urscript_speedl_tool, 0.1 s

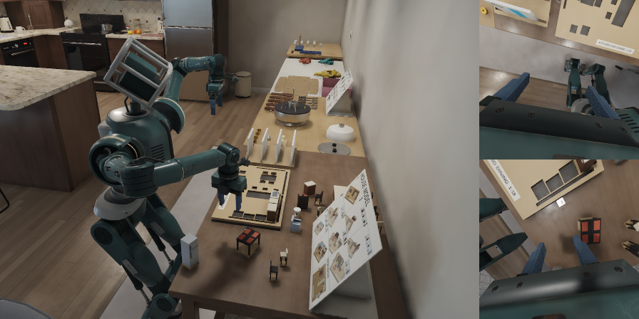R -23 699 1023, 3 99 13, 89 3 -46, 54. L -97 533 1553, 0 100 0, -20 0 -98, 110. Base. Camera 855, 1 46 89, 100 -1 0

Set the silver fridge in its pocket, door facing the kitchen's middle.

speedl(in_tool([-0.255, -0.064, -0.048, -0.05, -0.18, 0.30]), a=5) # right
rq_move(129) # right
speedl(in_tool([0.000, 0.000, 0.000, 0.00, 0.00, 0.00]), a=5) # left
rq_move(0) # left
set_base([0.000, 0.000, 0.00])
